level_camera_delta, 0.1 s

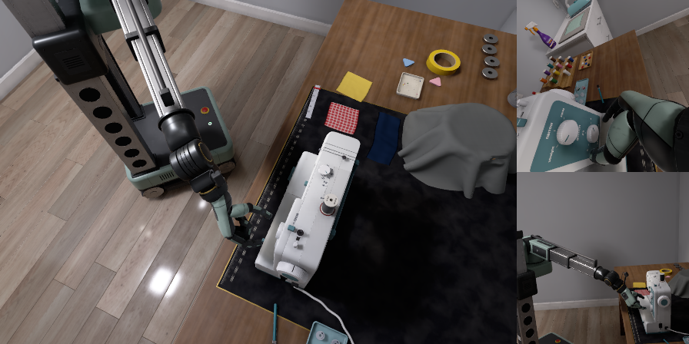R -11 723 236, 87 48 -5, -34 54 -77, 35, tips 15 13 124, 14 82 126, 6 44 69, -10 41 62. Camera 899, -2 88 47, 100 3 0

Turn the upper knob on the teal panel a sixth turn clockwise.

R501467500479500509506t500495500i500503500m500500504r500499503
